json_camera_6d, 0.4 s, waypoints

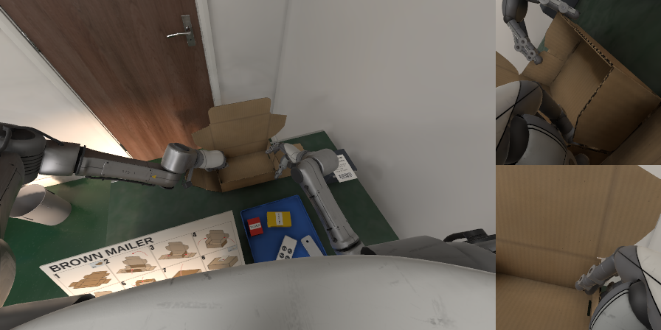R 100 -8 791, -47 46 75, -15 -88 45, 101, tips 9 -9 133, 24 107 137, 10 109 135, -12 109 131. L -129 13 812, -10 23 97, -96 23 -15, 0, tips 18 -43 122, 20 -60 124, 7 -49 67, -11 -46 60. Base. Head -9 57. Camera 728, 0 -54 -84
{"right": {"position": [0.100, -0.008, 0.791], "rotation": [-0.869, -0.104, -0.484, -0.147, -0.880, 0.453], "gripper": 0.101, "thumb": [0.009, -0.009, 0.133], "index": [0.024, 0.107, 0.137], "middle": [0.010, 0.109, 0.135], "ring": [-0.012, 0.109, 0.131]}, "left": {"position": [-0.129, 0.013, 0.812], "rotation": [0.258, 0.946, -0.196, -0.961, 0.231, -0.151], "gripper": 0.000, "thumb": [0.018, -0.043, 0.122], "index": [0.020, -0.060, 0.124], "middle": [0.007, -0.049, 0.067], "ring": [-0.011, -0.046, 0.060]}, "base": [0.000, 0.000, 0.000], "head": [-0.151, 1.001]}

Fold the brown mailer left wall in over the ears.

{"right": {"position": [0.100, -0.003, 0.796], "rotation": [-0.868, -0.118, -0.483, -0.147, -0.867, 0.476], "gripper": 0.102, "thumb": [0.009, -0.008, 0.133], "index": [0.024, 0.111, 0.136], "middle": [0.006, 0.111, 0.135], "ring": [-0.011, 0.106, 0.131]}, "left": {"position": [-0.138, -0.019, 0.764], "rotation": [0.260, 0.927, -0.272, -0.963, 0.230, -0.139], "gripper": 0.005, "thumb": [0.017, -0.035, 0.122], "index": [0.019, -0.067, 0.123], "middle": [0.007, -0.048, 0.071], "ring": [-0.011, -0.045, 0.063]}, "base": [0.000, 0.000, 0.000], "head": [-0.152, 1.001]}
